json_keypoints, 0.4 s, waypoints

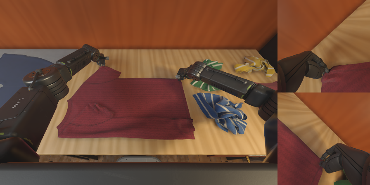R 599 -256 806, 0 0 -100, 100 0 0, 0, tips 14 39 102, 18 50 105, 2 47 104, -11 44 103, -23 45 92. L 727 244 809, 0 0 -100, -100 -5 0, 0, tips 12 -51 96, 18 -38 102, 4 -43 103, -11 -41 103, -23 -42 92. Base. Head 0 56. Camera 126 0 1371, 55 0 -83, 0 -100 0
{"right": {"points": [598.9, -256.7, 926.4, 589.4, -256.3, 806.4, 609.4, -256.3, 806.5], "thumb": [13.9, 39.2, 101.8], "index": [18.0, 50.3, 105.3], "middle": [1.6, 46.8, 104.3], "ring": [-10.9, 43.5, 102.5], "little": [-22.9, 44.9, 91.9]}, "left": {"points": [727.5, 243.8, 929.5, 717.5, 243.3, 809.5, 737.5, 244.3, 809.5], "thumb": [12.4, -51.0, 96.3], "index": [17.9, -38.4, 102.0], "middle": [4.2, -43.0, 103.2], "ring": [-10.5, -40.6, 102.6], "little": [-22.9, -42.4, 92.2]}, "base": [0.0, 0.0, 0.000], "head": [0.001, 0.979]}

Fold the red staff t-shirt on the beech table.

{"right": {"points": [598.6, -257.3, 931.0, 589.1, -256.9, 811.0, 609.1, -256.9, 811.1], "thumb": [19.5, 71.3, 78.1], "index": [16.3, 26.1, 93.2], "middle": [3.7, 36.7, 99.1], "ring": [-10.9, 42.5, 102.5], "little": [-22.8, 44.8, 91.9]}, "left": {"points": [725.1, 244.0, 935.2, 714.9, 243.3, 815.2, 734.9, 244.3, 815.2], "thumb": [17.9, -68.3, 82.4], "index": [16.1, -23.8, 93.6], "middle": [4.3, -35.7, 99.3], "ring": [-10.5, -41.4, 102.5]}}
